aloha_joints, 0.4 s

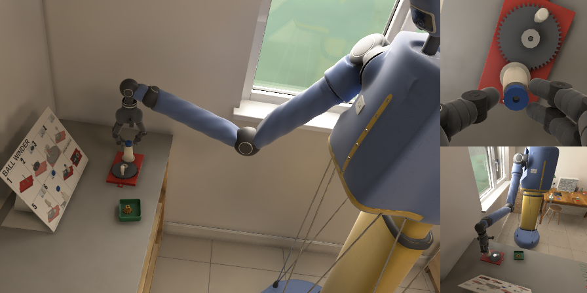R joints 35 4 15 73 -17 -108 -11, 916 -405 129, 0 0 -100, 98 20 0, 32, tips 0 -28 177, 15 27 178, -15 26 178. Torso joints 885. Base. Camera 724 1002 1237, -11 -78 -61, -99 3 14
[0.615, 0.078, 0.266, 1.268, -0.290, -1.890, -0.185, 0.21, 0.000, -0.028, 0.177, 0.015, 0.027, 0.178, -0.015, 0.026, 0.178, 0.885, 0.000, 0.000, 0.000]

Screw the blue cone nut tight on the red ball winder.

[0.657, 0.040, 0.406, 1.224, -0.669, -1.917, -0.798, 0.21, 0.000, -0.028, 0.177, 0.015, 0.026, 0.178, -0.015, 0.026, 0.178, 0.885, 0.000, 0.000, 0.000]
